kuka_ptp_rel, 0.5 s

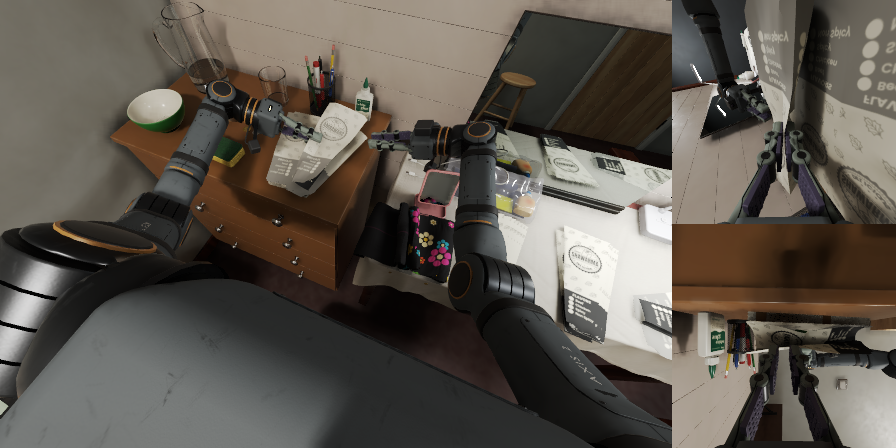R joints 44 -14 49 59 -82 -84, 612 131 70, 0 94 -34, -100 0 0, 14. L joints 21 39 72 104 -89 -2, 554 281 72, 24 -90 -37, 6 40 -92, 1. Torso joints 628. Camera 114 28 544, 43 19 -88, 40 -92 0

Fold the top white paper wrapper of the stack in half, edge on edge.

L: PTP_REL {A1 0.51, A2 -0.65, A3 -2.93, A4 -3.09, A5 -0.54, A6 -1.95}
L: GRIP(0.0)
